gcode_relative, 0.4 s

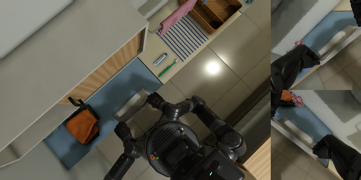R 482 -78 78, 8 1 -100, 99 15 8, 0, tips 14 46 124, 22 52 126, 2 46 125, -13 47 122, -28 49 109. L 480 139 78, 8 -1 -100, -99 12 -8, 0, tips 17 -42 126, 22 -52 126, 8 -49 127, -12 -47 122, -27 -49 109. Base. Camera 501 34 1179, 9 -8 -99, -67 -74 0

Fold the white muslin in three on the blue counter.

T1 G91 G1 X26.1 Y0.1 Z-8.7 A-0.7 B6.0 C0.0 S0.0
T2 G91 G1 X25.4 Y0.5 Z-8.8 A0.7 B5.8 C0.0 S0.0
